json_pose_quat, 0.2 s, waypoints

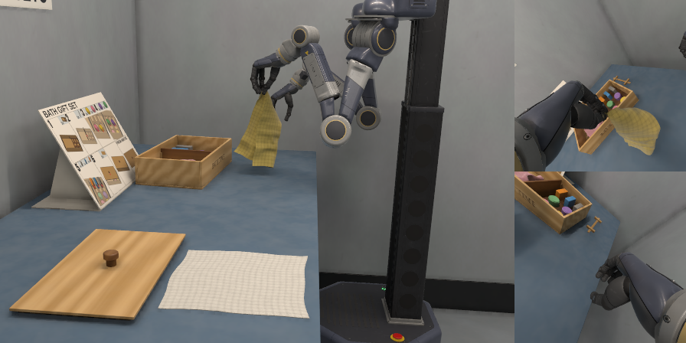R 373 -222 142, 0 5 -100, 100 1 0, 30, tips 15 24 124, 21 69 125, 4 69 125, -13 70 121, -28 72 109. L 417 114 285, 20 -14 -97, -86 44 -24, 0, tips 14 -42 124, 22 -51 126, 5 -50 125, -12 -47 122, -28 -49 109. Base. Camera 268 1873 475, 9 -96 -26, -100 -10 2
{"right": {"position": [0.373, -0.222, 0.142], "rotation": [0.018, -0.704, -0.710, -0.015], "gripper": 0.030, "thumb": [0.015, 0.024, 0.124], "index": [0.021, 0.069, 0.125], "middle": [0.004, 0.069, 0.125], "ring": [-0.013, 0.070, 0.121], "little": [-0.028, 0.072, 0.109]}, "left": {"position": [0.417, 0.114, 0.285], "rotation": [0.052, -0.517, 0.847, -0.113], "gripper": 0.000, "thumb": [0.014, -0.042, 0.124], "index": [0.022, -0.051, 0.126], "middle": [0.005, -0.050, 0.125], "ring": [-0.012, -0.047, 0.122], "little": [-0.028, -0.049, 0.109]}, "base": [0.000, 0.000, 0.000]}

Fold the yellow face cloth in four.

{"right": {"index": [0.021, 0.068, 0.125]}, "left": {"position": [0.412, 0.130, 0.297], "rotation": [0.040, -0.453, 0.884, -0.111], "thumb": [0.020, -0.077, 0.105], "index": [0.019, -0.030, 0.115], "middle": [0.005, -0.040, 0.120]}}
